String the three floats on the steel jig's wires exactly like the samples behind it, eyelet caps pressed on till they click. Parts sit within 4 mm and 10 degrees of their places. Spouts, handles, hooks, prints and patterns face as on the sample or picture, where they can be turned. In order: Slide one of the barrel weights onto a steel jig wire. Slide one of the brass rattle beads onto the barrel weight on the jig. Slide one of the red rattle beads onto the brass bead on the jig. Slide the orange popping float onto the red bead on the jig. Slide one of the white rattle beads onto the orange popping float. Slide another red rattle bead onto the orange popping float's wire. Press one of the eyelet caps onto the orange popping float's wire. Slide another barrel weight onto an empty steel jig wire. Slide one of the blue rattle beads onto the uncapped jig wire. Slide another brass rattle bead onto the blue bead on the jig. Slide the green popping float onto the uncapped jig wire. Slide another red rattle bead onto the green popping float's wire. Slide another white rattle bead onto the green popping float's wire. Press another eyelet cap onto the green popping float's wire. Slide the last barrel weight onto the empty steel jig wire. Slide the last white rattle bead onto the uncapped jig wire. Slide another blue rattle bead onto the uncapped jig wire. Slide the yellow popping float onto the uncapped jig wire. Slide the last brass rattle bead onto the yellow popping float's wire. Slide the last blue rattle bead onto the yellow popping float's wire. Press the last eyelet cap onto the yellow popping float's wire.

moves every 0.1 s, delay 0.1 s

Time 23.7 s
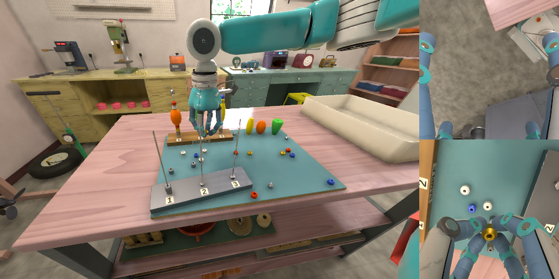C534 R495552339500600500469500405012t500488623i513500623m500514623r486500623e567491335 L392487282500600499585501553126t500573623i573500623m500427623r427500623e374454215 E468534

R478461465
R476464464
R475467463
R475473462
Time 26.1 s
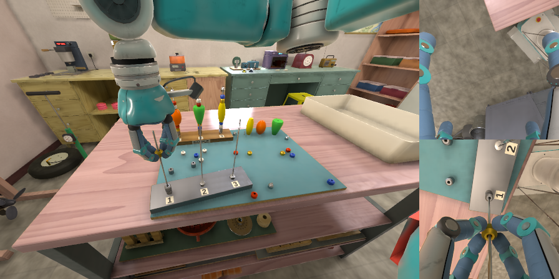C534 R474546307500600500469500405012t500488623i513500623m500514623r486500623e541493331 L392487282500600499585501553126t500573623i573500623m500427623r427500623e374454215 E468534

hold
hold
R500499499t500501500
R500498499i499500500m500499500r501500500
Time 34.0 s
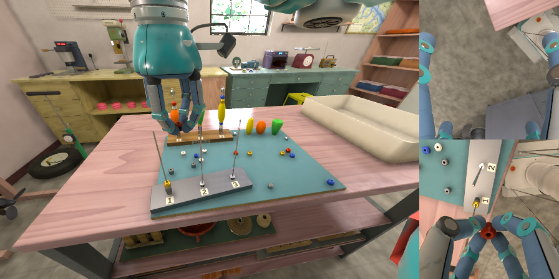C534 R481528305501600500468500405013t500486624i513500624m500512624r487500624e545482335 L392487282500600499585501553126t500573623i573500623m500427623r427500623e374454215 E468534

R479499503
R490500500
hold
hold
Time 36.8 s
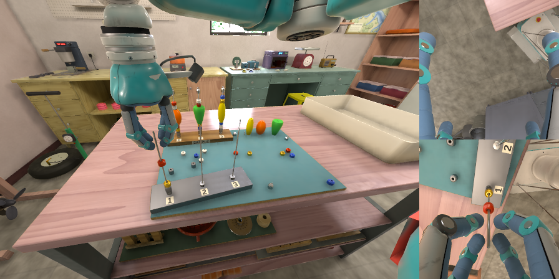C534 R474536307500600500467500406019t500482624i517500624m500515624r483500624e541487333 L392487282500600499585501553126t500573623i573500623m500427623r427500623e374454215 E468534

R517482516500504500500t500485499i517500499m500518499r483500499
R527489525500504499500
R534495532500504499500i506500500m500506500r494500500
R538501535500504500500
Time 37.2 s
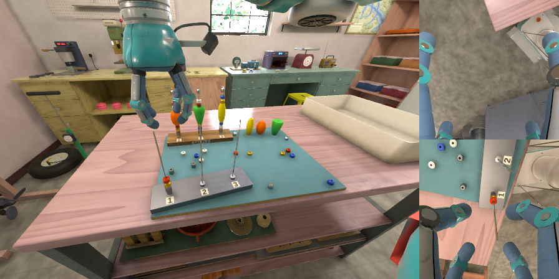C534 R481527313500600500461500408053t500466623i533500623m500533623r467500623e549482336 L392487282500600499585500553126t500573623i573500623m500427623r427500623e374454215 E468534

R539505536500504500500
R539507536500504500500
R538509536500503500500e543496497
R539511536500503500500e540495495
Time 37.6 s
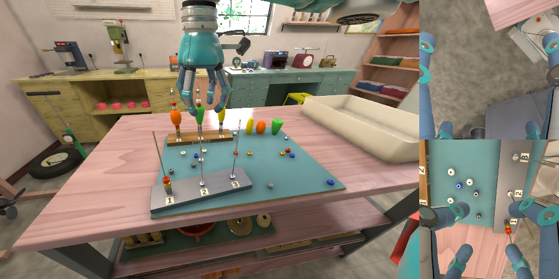C534 R499530331500600500455500411056t500465623i535500623m500535623r465500623e574481336 L392487282500600499585500553126t500573623i573500623m500427623r427500623e373454215 E468534

R538512535500504500500
R538513536501504500500
R537514536501504500500
R537515535500504500500
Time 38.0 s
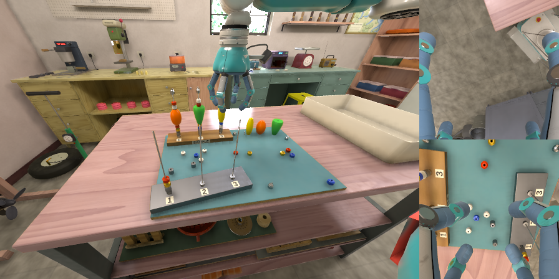C534 R514535345500600500451500413056t500465623i535500623m500535623r465500623e585480334 L392487282500600499585500553126t500573623i573500623m500427623r427500623e374454215 E468534

R537516534500504500500
R537517534500504500500
R537518534500504500500
R537519534501504500500
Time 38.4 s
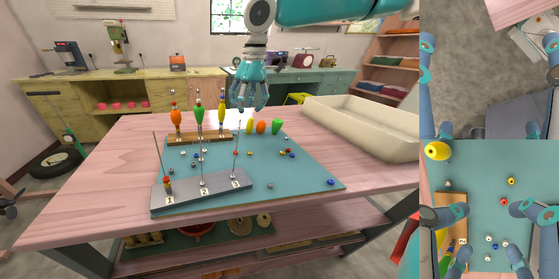C534 R530542361500600500446499416056t500465623i535500623m500535623r465500623e595480330 L392487282500600499585500553126t500573623i573500623m500427623r427500623e374454215 E468534

R536521533501504499500
R534523532500504499500
R531525529500504500500
R528525526501504500500
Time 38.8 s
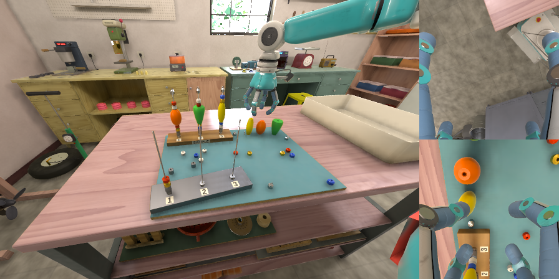C534 R545552376500600499441500419056t500465623i535500623m500535623r465500623e598484329 L392487282500600499585500553126t500573623i573500623m500427623r427500623e373454215 E468534

R519521517501503500500
R510516509
R505509503
hold
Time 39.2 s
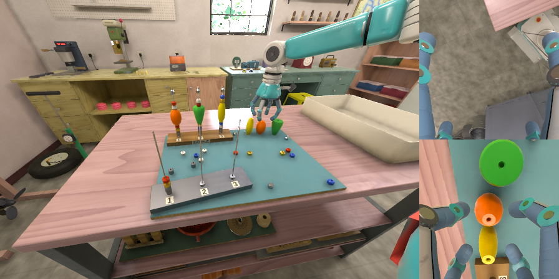C534 R554563384500600500437500422056t500465623i535500623m500535623r465500623e596489328 L392487282500600499585500553126t500573623i573500623m500427623r427500623e373454215 E468534

hold
R500498499500501500500
hold
hold
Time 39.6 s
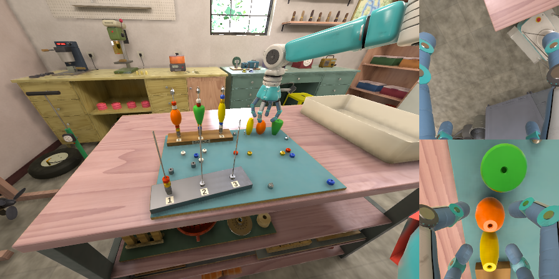C534 R554563384500600500437500422056t500465623i535500623m500535623r465500623e596489328 L392487282500600499585501553126t500573623i573500623m500427623r427500623e374454215 E468534

R500498500
hold
R500495499
R500491499
hold
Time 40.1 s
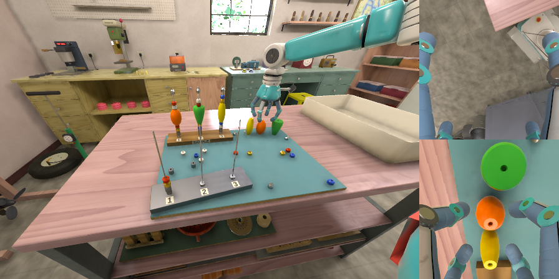C534 R554561384500600500437500422056t500465623i535500623m500535623r465500623e596488328 L392487282500600499585501553126t500573623i573500623m500427623r427500623e374454215 E468534

R500502499
R500506499e498501500
Re499500500
hold
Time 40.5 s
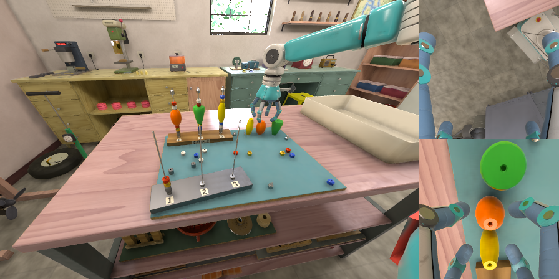C534 R554563384500600500437500422056t500465623i535500623m500535623r465500623e595489329 L392487282500600499585501553126t500573623i573500623m500427623r427500623e374454215 E468534

R501499499
hold
R501496499
R500491499
hold
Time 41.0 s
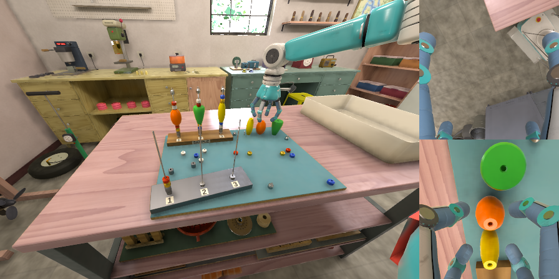C534 R554562384500600500437500422056t500465623i535500623m500535623r465500623e596488329 L392487282500600499585501553126t500573623i573500623m500427623r427500623e374454215 E468534

R500502499
R501506499
R501504499
hold
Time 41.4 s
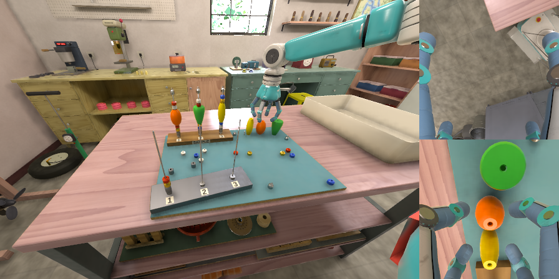C534 R554563384500600500437500422056t500465623i535500623m500535623r465500623e596489329 L392487282500600499585501553126t500573623i573500623m500427623r427500623e374454215 E468534

hold
hold
R500508499t500505500i495500500m500495500r505500500
R500517499
R501521498i495500500m500495500
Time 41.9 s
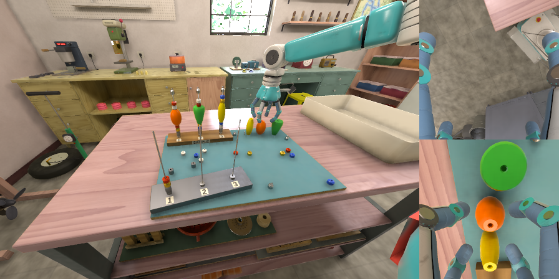C534 R554566384500600500437500422053t500467623i533500623m500533623r466500623e595491329 L392487282500600499585500553126t500573623i573500623m500427623r427500623e374454215 E468534

R501519499t500505500i495500500m500495500r505500500
R501515499t500505500i495500500m500495500r505500500
R500510499i495500500m500495500r505500500
R500504500t500505500i495500500m500495500r505500500
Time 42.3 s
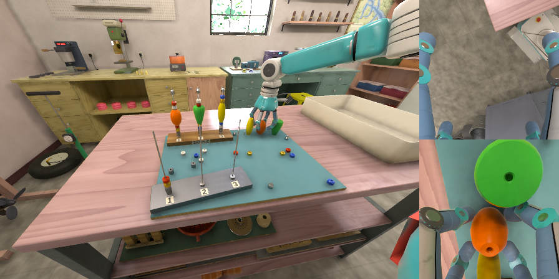C534 R554574384500600500437500422041t500473623i528500623m500528623r472500623e593495328 L392487282500600499585501553126t500573623i573500623m500427623r427500623e374454215 E468534

Rt500505500i495500500m500495500r505500500
Ri495500500m500495500r505500500
Rt500501499i498500499m500498499r502500499
R501495499t500503499i495500498m500494498r505500498
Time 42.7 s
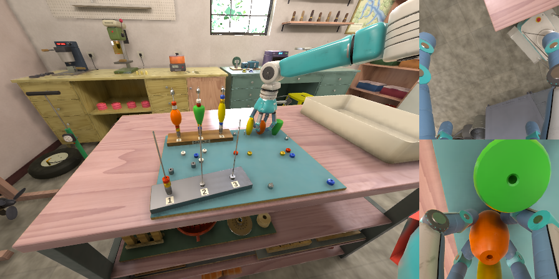C534 R554575384500600500437500423035t500476623i525500624m500525624r475500623e592495328 L392487282500600499585501553126t500573623i573500623m500427623r427500623e374454215 E468534

R501490499
R500483499501499500500t500503499
R499477499501498500500
R496468496500497500500e508481501
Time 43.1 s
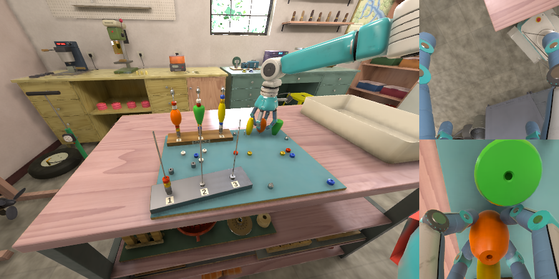C534 R554570384500600501438501422034t500476623i524500623m500524623r475500623e595492328 L392487282500600499585501553126t500573623i573500623m500427623r427500623e374454215 E468534

R492461491499496500500e509477501
R484458483500496500500
R477460476500496500500
R472465472500496500500
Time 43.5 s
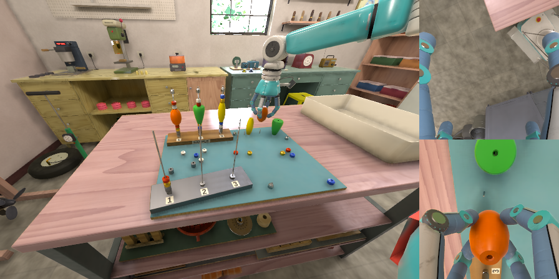C534 R550556380500600500441500419034t500476623i524500623m500524623r476500623e598484328 L392487282500600499585501553126t500573623i573500623m500427623r427500623e374454215 E468534

R469469470499496500500
R468472468499496500500
R467474467500496501500
R466477466500496501500
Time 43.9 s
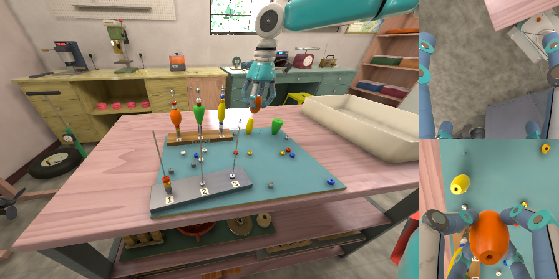C534 R537542367500600500447500415034t500476623i524500623m500524623r476500623e597479329 L392487282500600499585501553126t500573623i573500623m500427623r427500623e374454215 E468534

R465479465500496500500
R464480465500496500500
R464482465499496500500e476497509
R464483464499496500500
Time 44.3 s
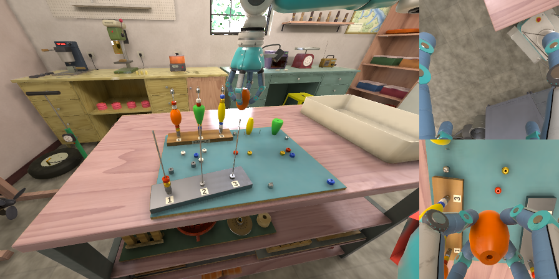C534 R521533353500600501452501412034t500476623i524500623m500524623r476500623e591478332 L392487282500600499585501553126t500573623i573500623m500427623r427500623e374454215 E468534

R464484464500496500500
R464485464500496500500
R464486464500496500500
R463487463499496500500
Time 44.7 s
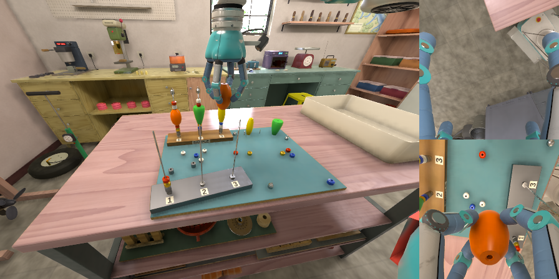C534 R505527337500600501457501410034t500476623i524500623m500524623r476500623e578477336 L392487282500600499585501553126t500573623i573500623m500427623r427500623e374454215 E468534

R463488463499496500500
R463489464500496501500
R464490464500496501500
R466491465500496500500
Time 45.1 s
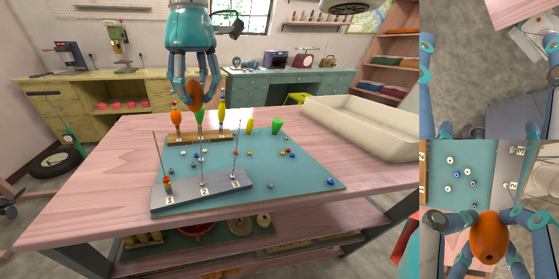C534 R487522320500600500464500407034t500476623i524500623m500524623r476500623e554478337 L392487282500600499585501553126t500573623i573500623m500427623r427500623e374454215 E468534

R469493468500496500500
R476497475500497500500
R484500484500498501500
R493500492
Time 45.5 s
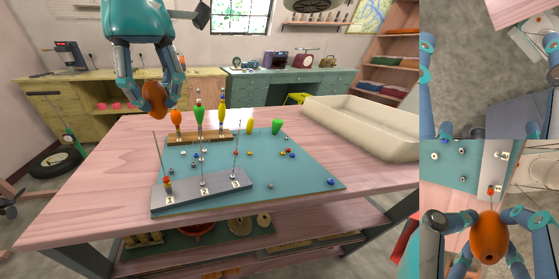C534 R476520308500600500468500405034t500476623i524500623m500524623r476500623e542477334 L392487282500600499585501553126t500573623i573500623m500427623r427500623e374454215 E468534

hold
R500498499
hold
hold
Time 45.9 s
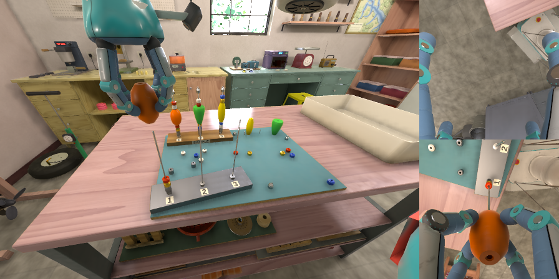C534 R473520306499600500469500405034t500476623i524500623m500524623r476500623e540477334 L392487282500600499585500553126t500573623i573500623m500427623r427500623e374454215 E468534

hold
R502505499
R502512499
R501512499
R501510498
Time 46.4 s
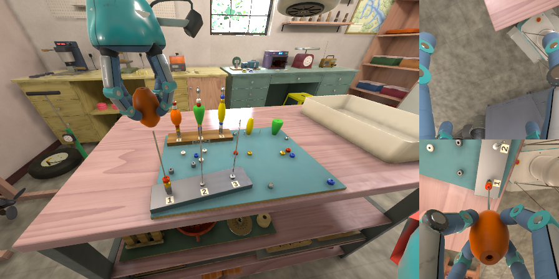C534 R474523307499600500469500405034t500476623i524500623m500524623r476500623e540479334 L392487282500600499585500553126t500573623i573500623m500427623r427500623e374454215 E468534

R500511499
R500515499e500506499
R501522499e501509499
R501528499
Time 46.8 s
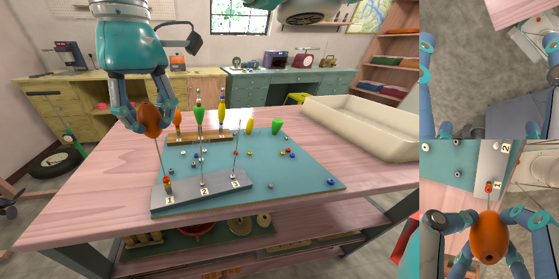C534 R474529306500600500469500405034t500476623i524500623m500524623r476500623e541482333 L392487282500600499585500553126t500573623i573500623m500427623r427500623e374454215 E468534

R501532499
R501531499
R501525499
R501517499
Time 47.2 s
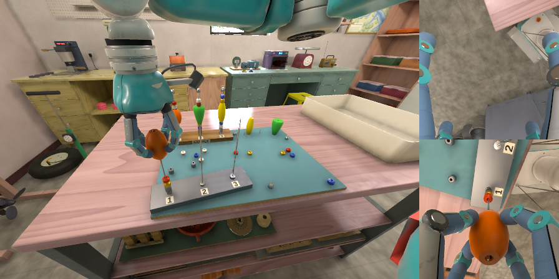C534 R474542306500600500469500405034t500476623i524500623m500524623r476500623e542489332 L392487282500600499585501553126t500573623i573500623m500427623r427500623e374454215 E468534

R501508499
hold
hold
hold
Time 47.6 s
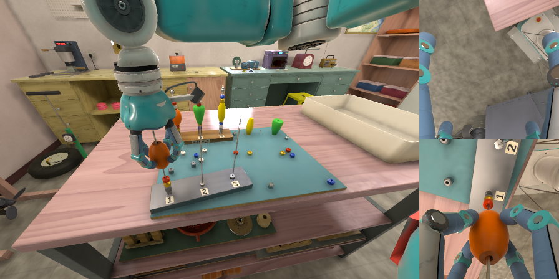C534 R474547306499600500469500405034t500476623i524500623m500524623r475500623e542491332 L392487282500600499585500553126t500573623i573500623m500427623r427500623e374454215 E468534

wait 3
R501498498
hold
hold
R501499499500499499500i497499499m500496499r503499499
R501498499t500501500i499500500m500499500r501500500
R501489499500500500500t500499500i501500500m500501500r499500500
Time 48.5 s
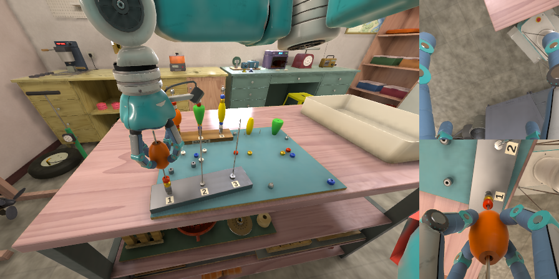C534 R474547306500600500469500405035t500476623i524500623m500524623r475500623e541491332 L392487282500600499585500553126t500573623i573500623m500427623r427500623e374454215 E468534

R501478499t500498500i502500500m500502500r498500500
R501465499t500496500i504500500m500503500r497500500
R501457500i504500500m500504500r497500500
R500459504t500497500
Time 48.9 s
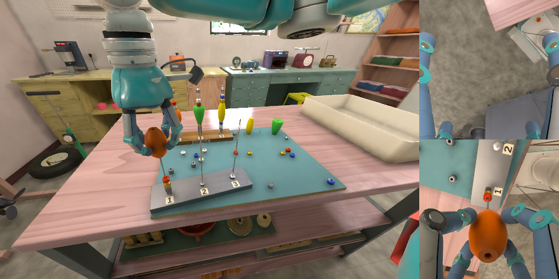C534 R474536306500600500469500405039t500473623i526500623m500526624r473500623e541487333 L392487282500600499585501553126t500573623i573500623m500427623r427500623e374454215 E468534

R500469508r499500500
R501485511
R501498510
R501502506
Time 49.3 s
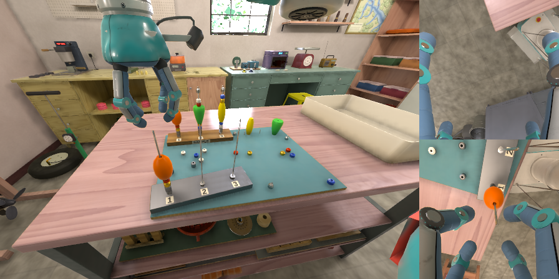C534 R474527311500600500469500405044t500471623i529500623m500529624r471500623e542480334 L392487282500600499585501553126t500573623i573500623m500427623r427500623e374454215 E468534

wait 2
R501499499
R501499500t500505500i496500500m500495500r505500500
R501501507500501500500i495500500m500494500r506500500
R501504516500502500500t500505500i495500500m500494500
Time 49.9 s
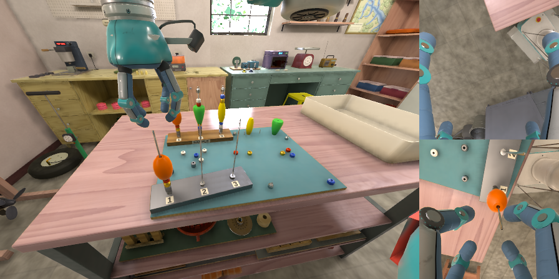C534 R474527311500600500469500405043t500472623i528500623m500529624r472500623e543480334 L392487282500600499585501553126t500573623i573500623m500427623r427500623e374454215 E468534

R501512525500502500500t500501499i499500499m500498499r502500499
R502522532501503500500t500504499i494500498m500493498r506500498
R503530535501504500500t500502500i497500500m500498500r502500500
R502534535500504500500t500503499i495500499m500494498r505500499
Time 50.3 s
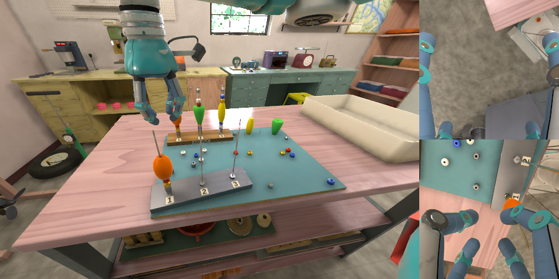C534 R474533322500600500466500406033t500476623i524500622m500523623r477500623e546483335 L392487282500600499585500553126t500573623i573500623m500427623r427500623e374454215 E468534

R502538533500503500500t500502499r504500499
R502540530501503501500t500500501i500500501m500501500r499500500
R502541527501503501500t500499501r498500501
R502543524500503500500i502500501
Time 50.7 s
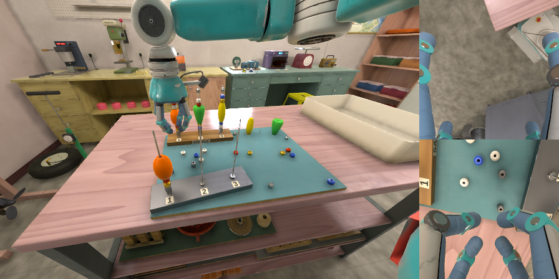C534 R475550337500600500461500408025t500479622i520500622m500518622r481500622e547490334 L392487282500600499585500553126t500573623i573500623m500427623r427500623e374454215 E468534

R501542520500504500500m500502501
R501538516501504500500
R501529511
R501519506500502501500
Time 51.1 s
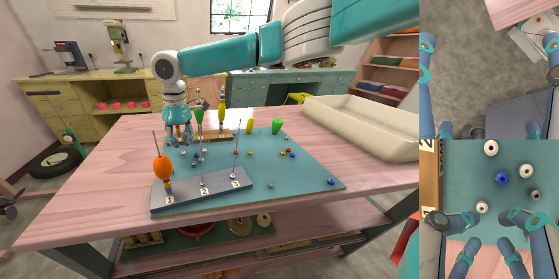C534 R476568346501600500456500410030t500478623i522500623m500521623r479500623e544499330 L392487282500600499585501553126t500573623i573500623m500427623r427500623e374454215 E468534

R500509502
hold
R500498499501500500500
hold
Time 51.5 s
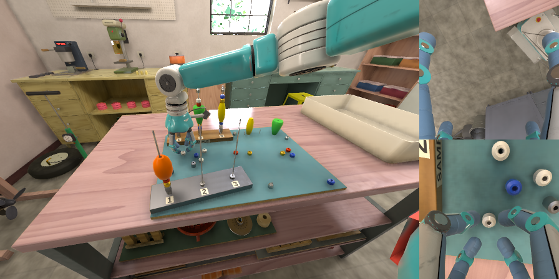C534 R476574348500600500454500411030t500478623i522500623m500522623r479500623e543502329 L392487282500600499585501553126t500573623i573500623m500427623r427500623e374454215 E468534

hold
R501506500t500504500i496500500m500496500r504500500
R501513500t500505500i495500500m500495500r505500500
R501513499t500505500m500495500r505500500
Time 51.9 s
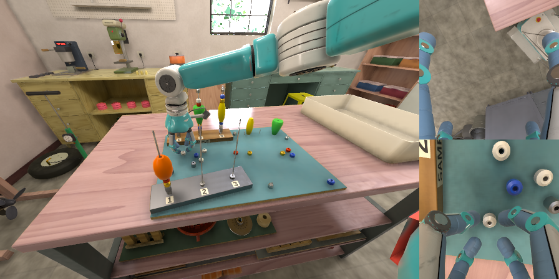C534 R476576348500600500454500411027t500480623i521500623m500520623r480500623e542503328 L392487282500600499585501553126t500573623i573500623m500427623r427500623e374454215 E468534

R500508499t500505500i495500500m500495500r505500500
R501504499t500505500i495500500m500495500r505500500
Rt500505500i495500500m500495500r505500500
Rt500505500i495500500m500495500r506500500
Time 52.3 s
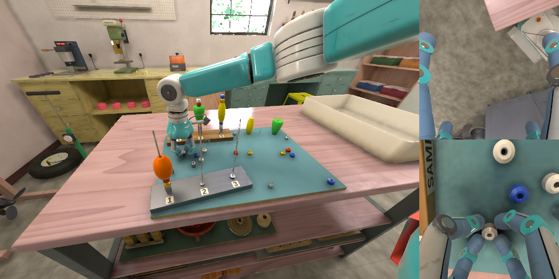C534 R476580348500600500454500411017t500485623i516500623m500516623r485500623e542505327 L392487282500600499585501553126t500573623i573500623m500427623r427500623e374454215 E468534

Rt500500499i495500500m500499500r504500500
R500495499t500502499i498500499m500497499r503500499e499495502
R500491499m500497498
R500485498500499500500
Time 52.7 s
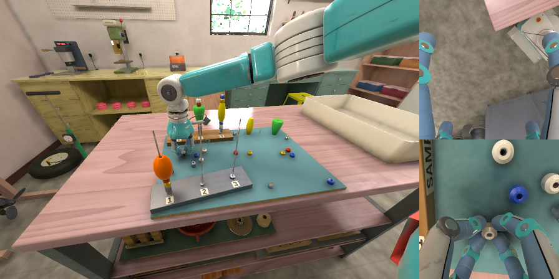C534 R476579348500600500454500411014t500487623i513500624m500514624r487500624e542504327 L392487282500600499585501553126t500573623i573500623m500427623r427500623e374454215 E468534

R500480495
R500471489500498500500
R500463484500497500500
R500458480500497500500
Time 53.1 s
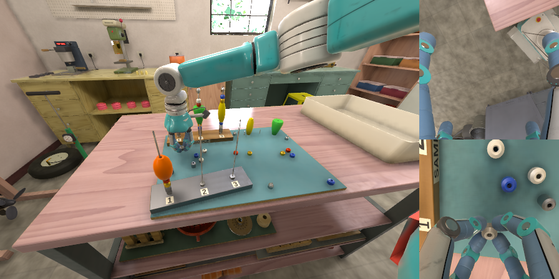C534 R475571346500600500456500410013t500487623i513500623m500514624r487500624e544500330 L392487282500600499585501553126t500573623i573500623m500427623r427500623e374454215 E468534

R499457476500497500500
R499457474499497500500
R499458472499497500500
R499459471500497499500
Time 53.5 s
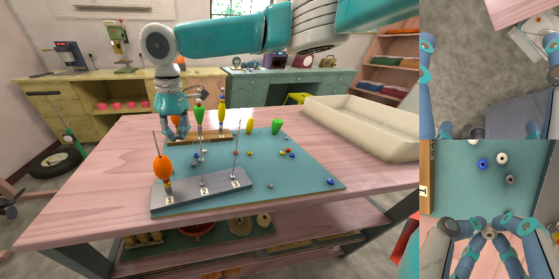C534 R475553336500600500460500408013t500487623i513500623m500514624r487500624e547492333 L392487282500600499585501553126t500573623i573500623m500427623r427500623e374454215 E468534

R499460469500497499500e494480503
R499462467500497500500
R499465465500497500500
R499471465499497500500
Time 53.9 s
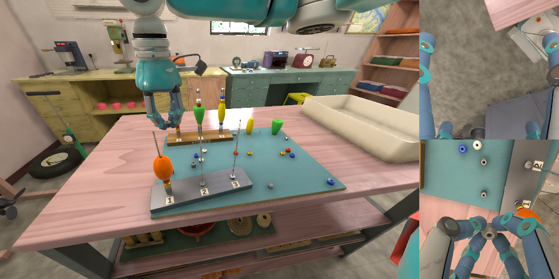C534 R474536323500600501465501406013t500487623i513500623m500514624r487500624e546484334 L392487282500600499585500553126t500573623i573500623m500427623r427500623e374454215 E468534

R498477466499497500500
R498486472500498500500
R499495480500499500500
R501499489
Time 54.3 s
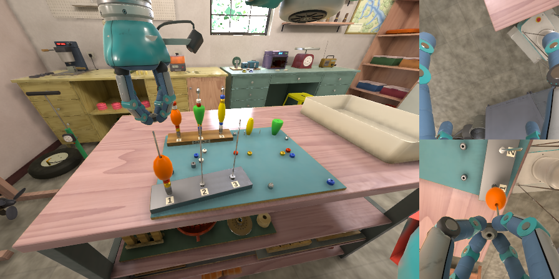C534 R474527308500600500468500405013t500487623i513500623m500514624r487500624e541481334 L392487282500600499585500553126t500573623i573500623m500427623r427500623e374454215 E468534

hold
hold
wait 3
R500499499
hold
